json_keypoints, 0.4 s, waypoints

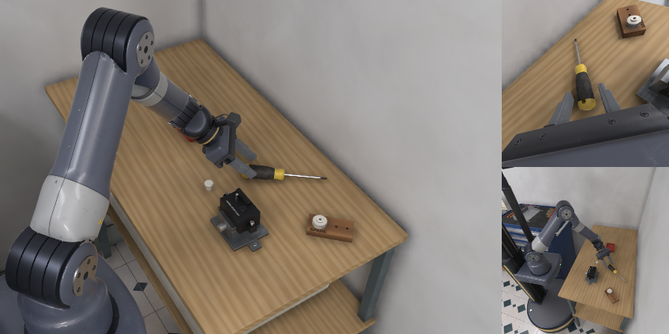R 576 140 43, 55 -45 -71, -63 -78 0, 48. Base. Camera -57 -607 997, 46 54 -70, 78 -62 4
{"arm": {"points": [510.3, 193.8, 128.0, 597.5, 166.5, 43.1, 554.3, 113.4, 43.4]}, "base": [0.0, 0.0, 0.000]}

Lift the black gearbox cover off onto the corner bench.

{"arm": {"points": [450.7, 184.3, 186.8, 558.7, 165.7, 113.3, 492.5, 78.2, 120.3]}, "base": [0.0, -0.1, 0.000]}
